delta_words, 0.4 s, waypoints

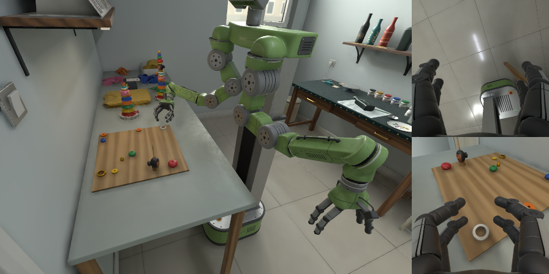R -243 579 1054, -15 42 -90, -99 0 16, 45, tips 18 -31 146, 18 31 147, -18 30 147, -18 -31 147. L 434 540 345, 9 98 -17, -100 9 1, 126, tips 18 74 147, 18 -74 147, -18 -74 147, -18 74 147. Base. Camera 664, 2 56 83, 100 -4 0

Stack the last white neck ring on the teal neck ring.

R right 1 down 38 away 2 tipaway 0 open 1t500500501i500500500m500500500r500500500 L tipaway 0 B500500500
